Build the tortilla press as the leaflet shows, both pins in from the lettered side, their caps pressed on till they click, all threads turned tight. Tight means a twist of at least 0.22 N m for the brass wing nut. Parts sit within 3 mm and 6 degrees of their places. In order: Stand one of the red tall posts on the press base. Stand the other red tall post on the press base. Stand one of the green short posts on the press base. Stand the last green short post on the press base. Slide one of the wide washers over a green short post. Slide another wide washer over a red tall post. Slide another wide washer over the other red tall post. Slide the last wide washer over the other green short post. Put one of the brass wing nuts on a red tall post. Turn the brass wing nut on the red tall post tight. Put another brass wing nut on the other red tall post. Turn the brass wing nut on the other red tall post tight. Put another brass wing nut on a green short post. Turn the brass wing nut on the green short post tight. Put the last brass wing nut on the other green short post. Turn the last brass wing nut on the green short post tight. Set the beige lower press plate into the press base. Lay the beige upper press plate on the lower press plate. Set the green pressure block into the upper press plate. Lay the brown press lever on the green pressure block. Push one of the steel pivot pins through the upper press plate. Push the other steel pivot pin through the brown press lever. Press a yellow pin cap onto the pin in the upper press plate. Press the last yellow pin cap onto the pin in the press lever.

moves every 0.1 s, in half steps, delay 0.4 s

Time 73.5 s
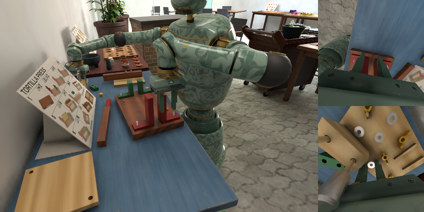C531 R371616524500600499403500524021e433555563 L503586393501600500407500462036e570542368

R533394489
R556398479
R577412470498498498500
R598436462498496498500
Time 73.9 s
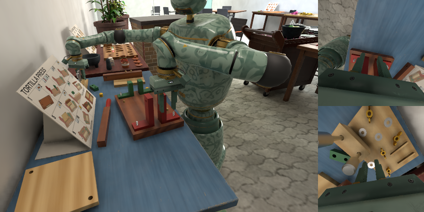C531 R373605523499600499403500523021e433550564 L503586393501600500407500462036e570542368

R610458457
R616480456500496498500
R618494454500496498500
R618500454500496498500
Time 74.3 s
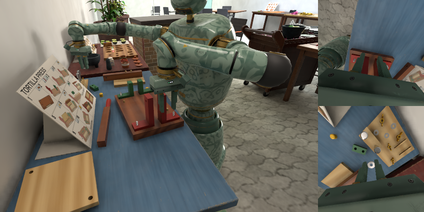C531 R385585519499600499403499523021e435540571 L503586393501600500407501462036e570542368

R620502454500496498500
R620502452500496498500
R622504452500496496500
R620502452500496496500
